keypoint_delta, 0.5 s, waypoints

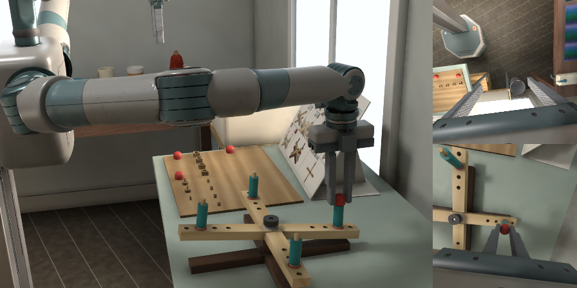R 246 545 1118, 1 100 0, 98 -1 19, 26. L -221 328 2030, 0 100 0, -19 0 98, 128. Base. Camera 673, -1 34 94, 100 4 0

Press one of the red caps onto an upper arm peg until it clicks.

R501490498507499502487500498 L501500499501499501501500501 B500500500
